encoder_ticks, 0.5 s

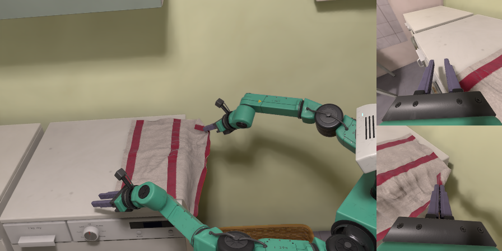R joints 108 16 -126 37 -83 36 35, 769 -164 864, 82 -8 -56, -9 -100 0, 2. L joints 98 43 -107 60 47 -32 -119, 771 381 904, 89 20 -41, 22 -97 0, 26. Torso joints 540. Camera -108 875 1799, 57 -60 -56, -76 -64 -8
3281,2230,610,2473,1100,2455,2450,2,3164,2541,836,2730,2581,1682,697,26,540

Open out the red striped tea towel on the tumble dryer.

3281,2230,610,2472,1099,2455,2451,0,3179,2554,834,2802,2741,1656,545,26,540
